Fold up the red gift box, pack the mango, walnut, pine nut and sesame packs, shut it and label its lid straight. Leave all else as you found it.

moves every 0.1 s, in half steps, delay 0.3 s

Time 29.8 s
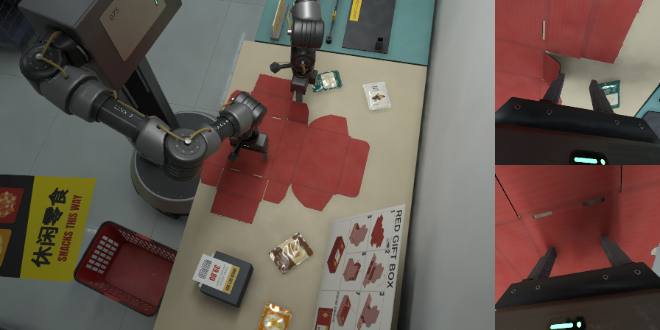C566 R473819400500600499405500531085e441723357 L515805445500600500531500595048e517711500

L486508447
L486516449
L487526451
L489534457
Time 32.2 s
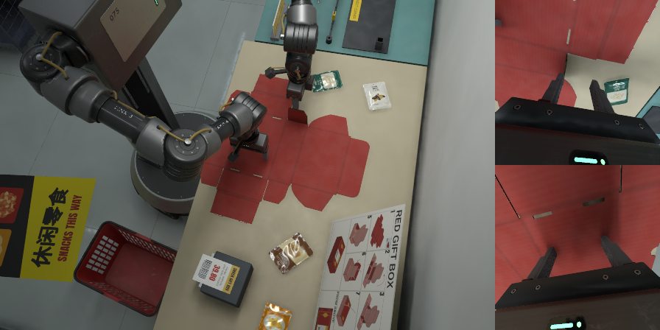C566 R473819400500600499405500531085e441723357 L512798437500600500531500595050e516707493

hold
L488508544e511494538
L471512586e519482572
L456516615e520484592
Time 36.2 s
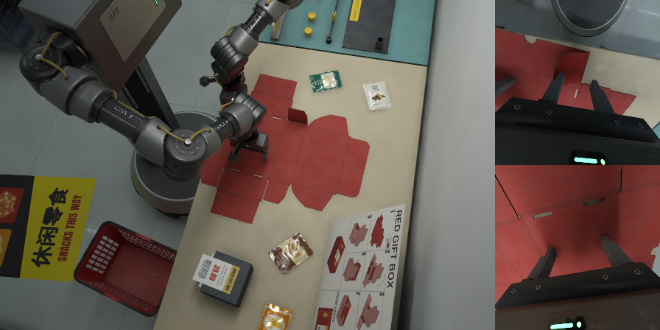C566 R473819400500600499405500531085e441723357 L461812441500600500531500595050e506716472

hold
L504476507
L510434522
L521408558e539418541
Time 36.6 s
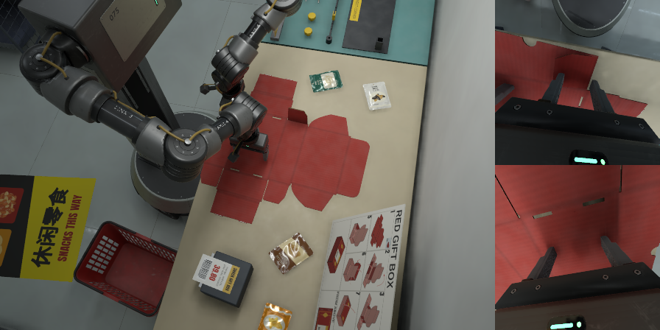C566 R473819400500600499405500531085e441723357 L460817439500600500531500595049e504721471

L531408587e542396556
L526440572e529416543
L515474533
hold
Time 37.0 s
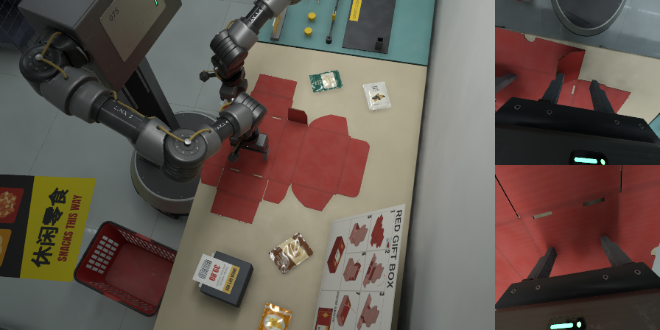C566 R473819400500600500405500531085e441723357 L463802448500600499531501595050e510707478

hold
L502502499
hold
hold
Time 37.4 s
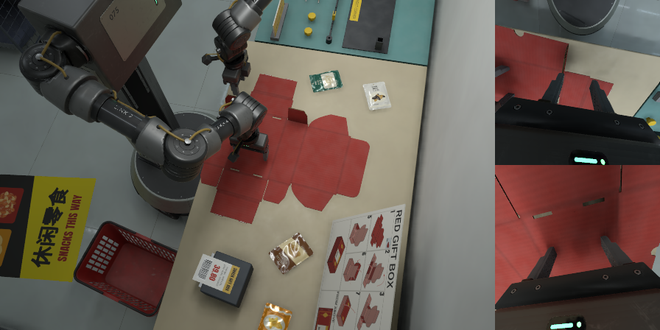C566 R473819400500600500405500531085e441723357 L465798453500600500531500595050e512701480

hold
L536502533500500500460
L570504566500500500460
L596518580500500500460
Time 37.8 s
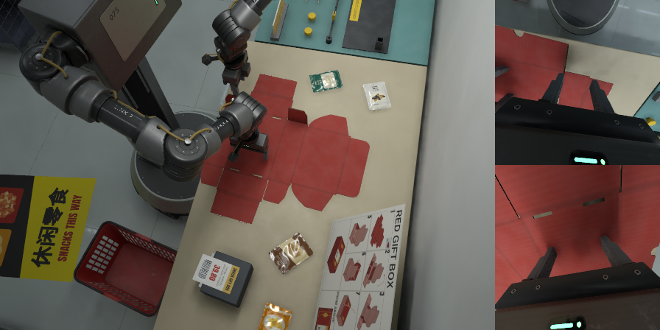C566 R473819400500600499405500531085e441723357 L465798453500600500531500595050e511701480

L601534573500500500460
L600546564500500500473
L596548559e510520613
L586548551e502516587
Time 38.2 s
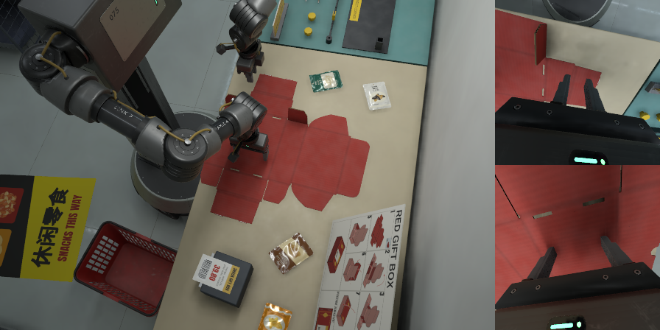C566 R473819400500600499405500531085e441723357 L480802466500600500531500595013e518703503

L570548540e500520565
L543554525
L520556508
L506544498
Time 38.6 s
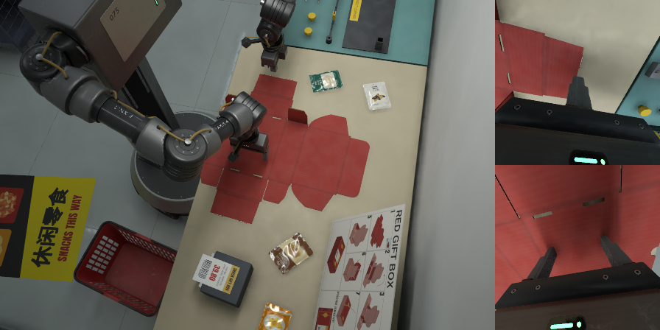C566 R473819400500600499405500531085e441723357 L497811477500600500531500595000e520707522

L500526493
L499514491
L498506487
L497504485
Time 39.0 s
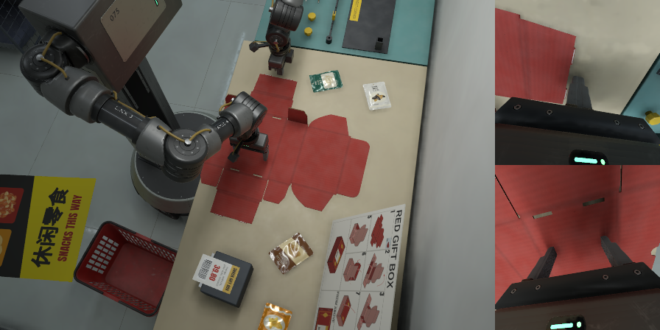C566 R473819400500600499405500531085e441723357 L499819478500600500531500595000e519713523

L498502487
L498498489
L500492493
L500484493
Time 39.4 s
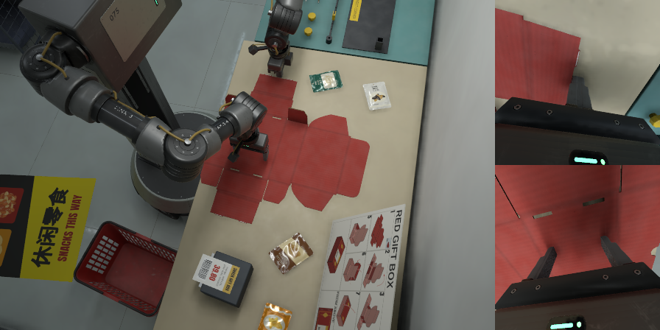C566 R473819400500600499405500531085e441723357 L498820476500600500531500595000e519714521

L499478491
L498470487
L497466481
L494464473
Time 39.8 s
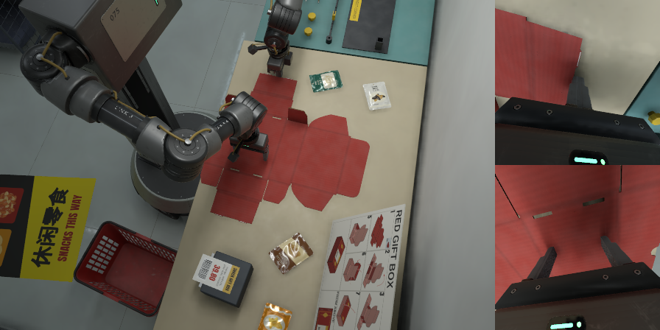C566 R473819400500600499405500531085e441723357 L498817476501600500531499595000e519712520

L490462463498492501500
L487466456498456501500e501476466
L485472448497416502500e499484462
L484484439496390501500
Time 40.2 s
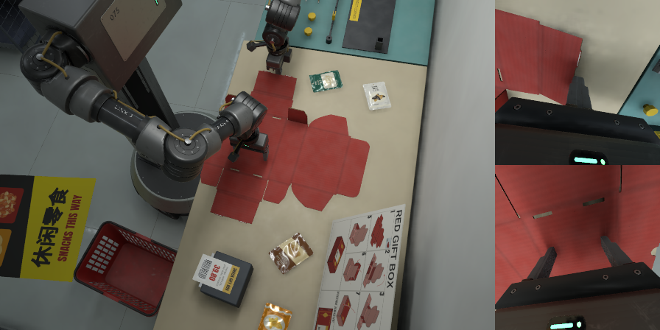C566 R473819400500600499405500531085e441723357 L497810473501600501529498596000e520707518

L484494432496382501500
L488498446498382501500
L487498456498384501500
L490502463500384500500e493512464
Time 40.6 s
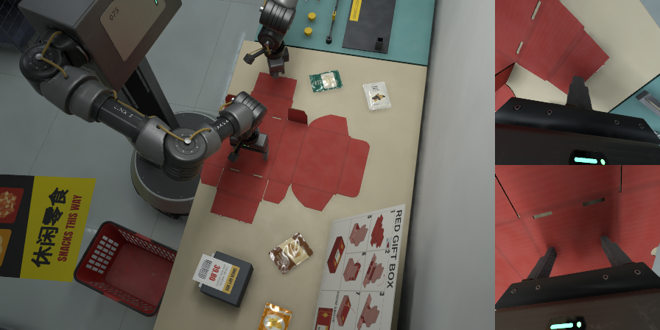C566 R473819400500600500405500531085e441723357 L494806463500600501466500594000e519706509

L491504468500392500500
L498506487500428500500
L504510507500468500500
L510516522
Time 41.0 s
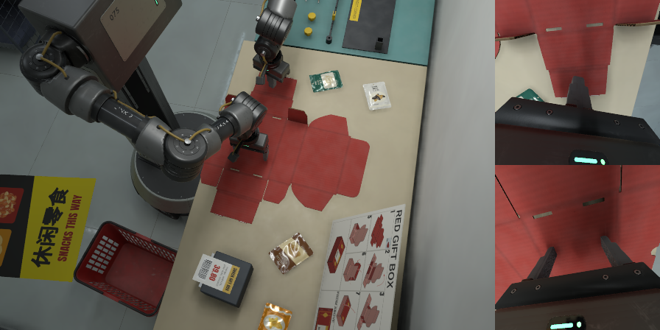C566 R473819400500600499405500531085e441723357 L492806455500600500410500544000e518709502

L512522526
L510530522
L507536514
L504542507
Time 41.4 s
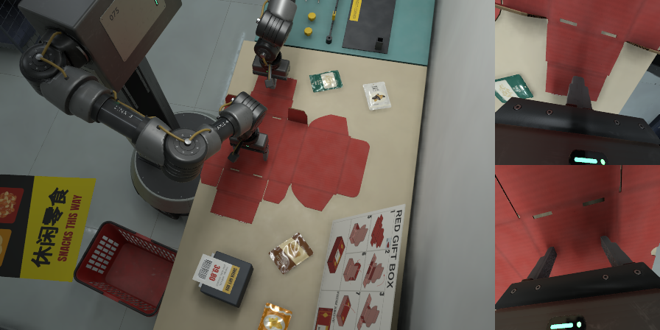C566 R473819400500600499405500531085e441723357 L493808458500600500405500530000e518712506

L504542502
L502536496
L502526496
L501514497
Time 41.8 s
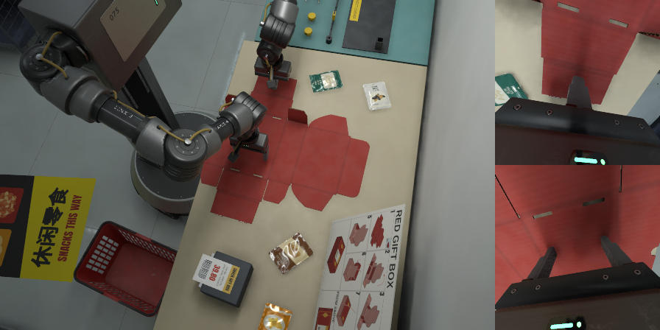C566 R473819400500600499405500531085e441723357 L493816461500600500405500530000e518717508

L501506497
hold
hold
L506484508500542500500
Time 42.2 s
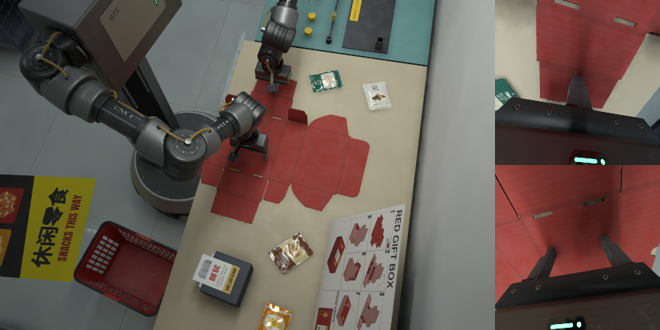C566 R473819400500600499405500531085e441723357 L493819460500600500405500531000e517719507

L508468519500584500500e510458515
L513464530501608502500e512450526
L515476538501612502500e510458534
L518490546501610502500e508472545
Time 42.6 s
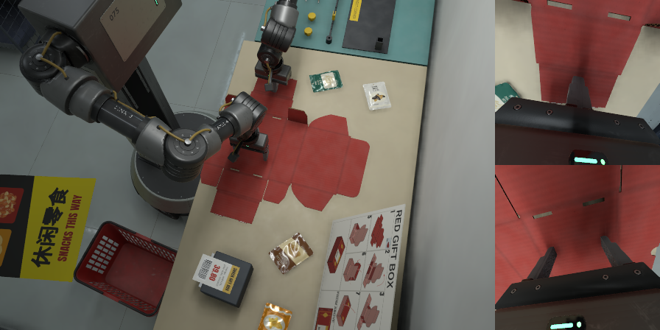C566 R473819400500600500405500531085e441723357 L494816462501600500416501554000e518716508

L520498549500612500500e505480547
L520504552500612500500e503484548
L519508547500606500500e501486542
L513524534500574500500
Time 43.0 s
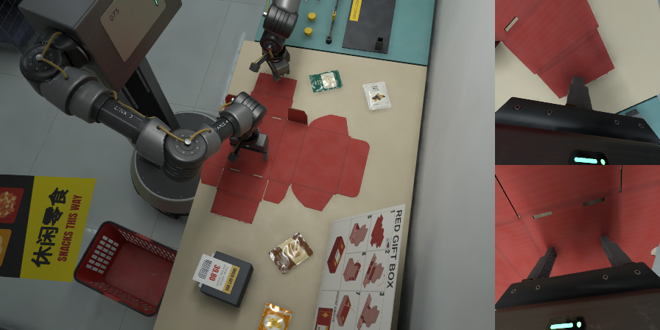C566 R473819400500600499405500531085e441723357 L497813470500600500476500597000e519710516

L509540521500542500500
L504540507
L502526496
L499512488
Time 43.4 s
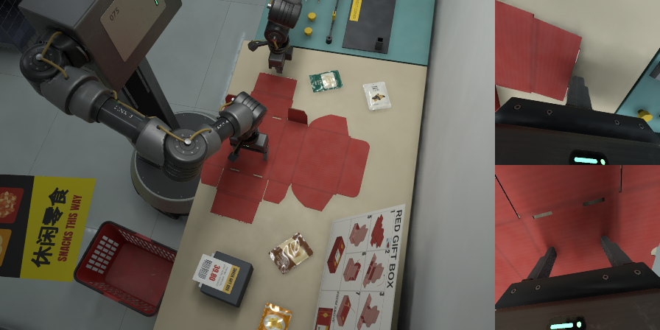C566 R473819400500600499405500531085e441723357 L499817478500600500529500596000e519710522

L498506487
L498504487
L498502487
L499500488
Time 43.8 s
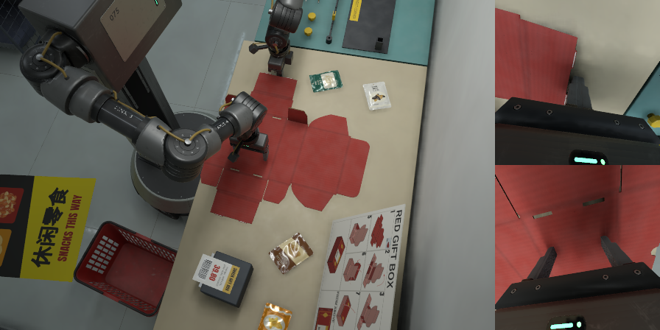C566 R473819400500600499405500531085e441723357 L499820477500600500531500595000e519712521

L499498491
L501492494
L501488494
L501486494
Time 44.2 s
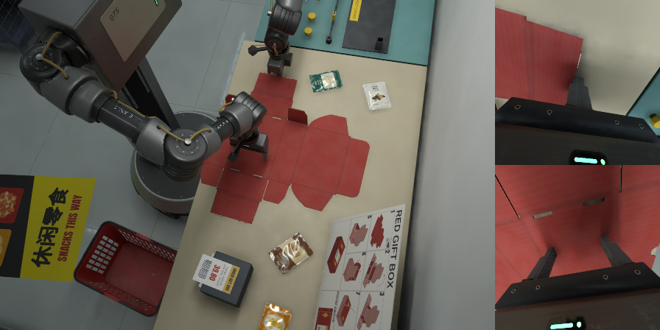C566 R473819400500600499405500531085e441723357 L498820476500600500530500595000e519713519

L501486494
L501490494
hold
hold
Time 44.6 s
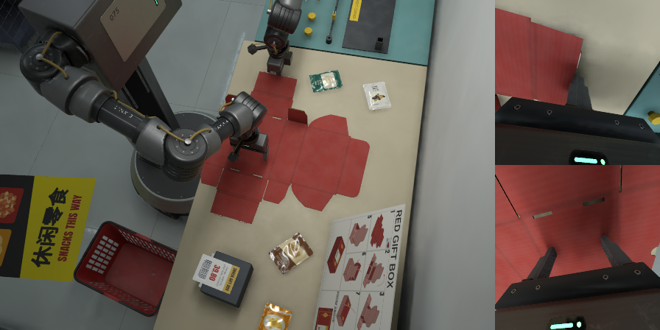C566 R473819400500600499405500531085e441723357 L498817475500600500530500595000e519711519

hold
L500488493
L498474487
L496464479
L493464471501494502500
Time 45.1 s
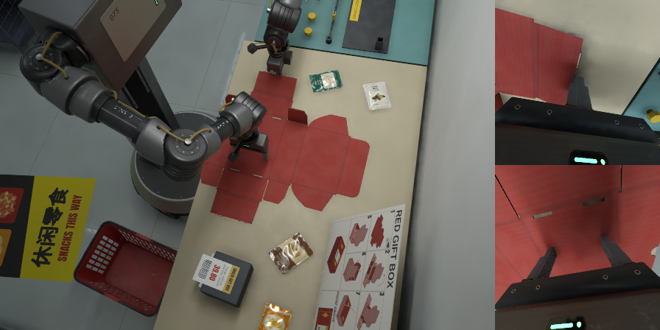C566 R473819400500600499405500531085e441723357 L498816475500600500530500595000e519710519

L490466463501458502500
L489472457500416500500e500484464
L489482450499390498500
L489490443499382498500
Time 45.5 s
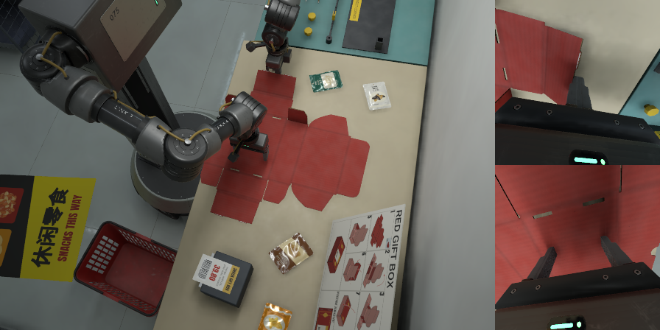C566 R473819400500600499405500531085e441723357 L497809471500600500527500596000e520705515

L488498446498384501500
L490502452498384501500e492516459
L490504459500384500500e494516466
L492504467500390500500e493512468
